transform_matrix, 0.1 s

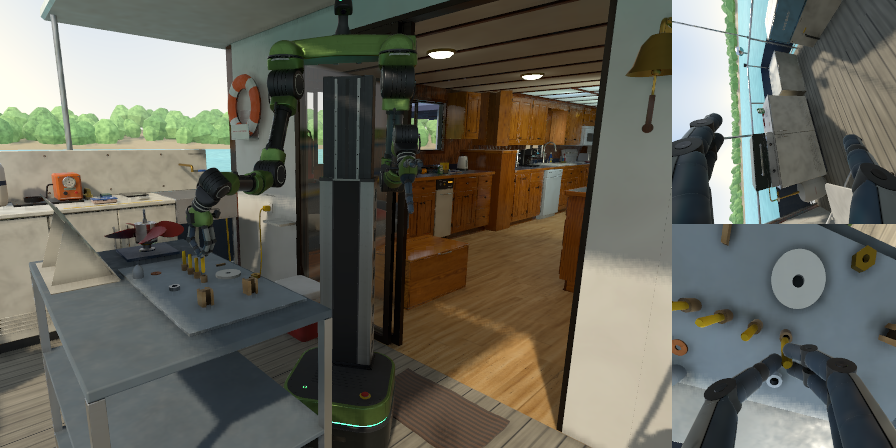R 563 -345 109, 0 0 -100, 20 98 0, 2, tips 0 -10 145, 12 8 147, -12 9 147. L 496 313 331, 91 20 -37, -36 -8 -93, 126, tips 0 75 145, 12 -74 147, -12 -74 147. Base. Camera 1697 360 456, -96 -22 -20, -23 97 0
right matrix: -0.980 0.200 0.002 0.563 0.200 0.980 0.001 -0.345 -0.002 0.001 -1.000 0.109; gripper: 0.002; thumb: 0.000 -0.010 0.145; index: 0.012 0.008 0.147; middle: -0.012 0.009 0.147
left matrix: 0.217 -0.359 0.908 0.496 -0.976 -0.078 0.202 0.313 -0.002 -0.930 -0.367 0.331; gripper: 0.126; thumb: 0.000 0.075 0.145; index: 0.012 -0.074 0.147; middle: -0.012 -0.074 0.147
base: 0.000 0.000 0.000

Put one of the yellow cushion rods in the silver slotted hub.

right matrix: -0.980 0.200 0.000 0.563 0.200 0.980 0.000 -0.345 0.000 0.000 -1.000 0.112; gripper: 0.000; thumb: 0.000 -0.008 0.144; index: 0.012 0.006 0.146; middle: -0.012 0.008 0.146
left matrix: 0.217 -0.360 0.908 0.496 -0.976 -0.079 0.202 0.313 -0.001 -0.930 -0.368 0.331
